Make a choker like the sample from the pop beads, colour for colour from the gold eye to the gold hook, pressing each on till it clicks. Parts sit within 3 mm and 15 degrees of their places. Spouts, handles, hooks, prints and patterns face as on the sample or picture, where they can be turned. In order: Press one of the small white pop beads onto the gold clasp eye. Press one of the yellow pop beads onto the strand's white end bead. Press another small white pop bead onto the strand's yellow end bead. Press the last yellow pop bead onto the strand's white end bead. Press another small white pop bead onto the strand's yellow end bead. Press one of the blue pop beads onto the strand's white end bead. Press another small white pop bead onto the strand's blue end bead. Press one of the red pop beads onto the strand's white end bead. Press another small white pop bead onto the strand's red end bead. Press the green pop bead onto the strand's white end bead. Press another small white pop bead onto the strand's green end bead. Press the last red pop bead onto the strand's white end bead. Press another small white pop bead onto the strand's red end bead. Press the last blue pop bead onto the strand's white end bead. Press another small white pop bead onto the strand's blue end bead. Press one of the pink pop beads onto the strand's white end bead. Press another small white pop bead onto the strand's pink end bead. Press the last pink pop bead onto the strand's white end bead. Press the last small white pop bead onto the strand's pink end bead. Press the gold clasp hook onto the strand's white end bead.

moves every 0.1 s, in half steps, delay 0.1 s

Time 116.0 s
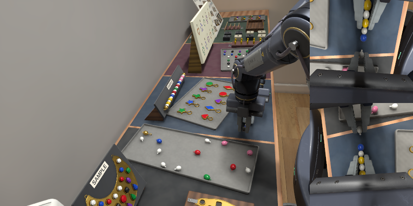C532 R565649430473582450412500547015e641562491 L557645414499600500588501452012e564539351

L507526509
L504514504
hold
hold
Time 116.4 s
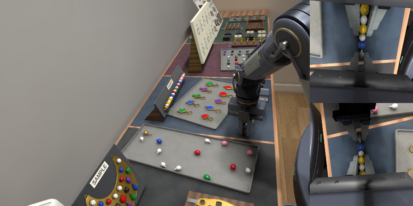C532 R565649430473582450412500547015e641562491 L558650416500600500587500451012e562541357

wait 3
L500500500
L502500502
L502500504
L504500506
L506500506
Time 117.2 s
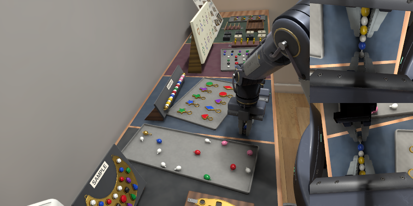C532 R565649430473582450412500547015e641562491 L558650417500600500587500451012e562541357

L507500509
R498500494 L507498509
R497500488 L507498513
R495500484 L509498513
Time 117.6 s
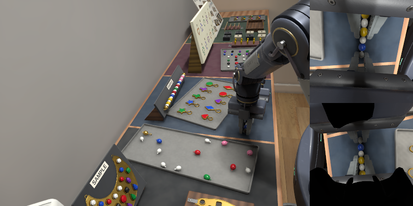C532 R565649430473582450412500547015e641562491 L559650418499600499587500451012e562541359

R493500481 L509498517
R492502477 L511498519
R490502475 L512498523
hold
